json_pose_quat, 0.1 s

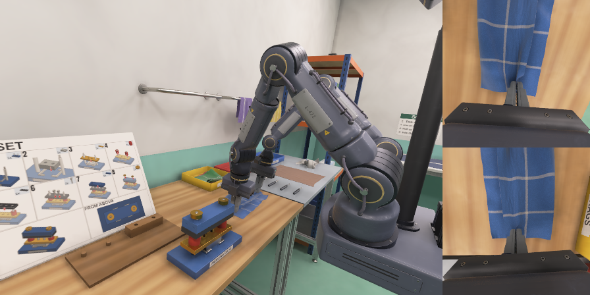R 480 -72 21, 7 15 -99, 99 13 9, 1. L 450 157 20, 11 -12 -99, -99 -13 -9, 2. Base. Camera 45 832 406, 58 -79 -20, -79 -60 9
{"right": {"position": [0.480, -0.072, 0.021], "rotation": [0.023, -0.655, -0.751, -0.077], "gripper": 0.001}, "left": {"position": [0.450, 0.157, 0.020], "rotation": [0.010, 0.747, -0.660, 0.080], "gripper": 0.002}, "base": [0.000, 0.000, 0.000]}

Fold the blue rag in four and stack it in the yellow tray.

{"right": {"rotation": [0.024, -0.655, -0.751, -0.076], "gripper": 0.016}, "left": {"position": [0.450, 0.158, 0.021], "rotation": [0.010, 0.748, -0.659, 0.079], "gripper": 0.017}}
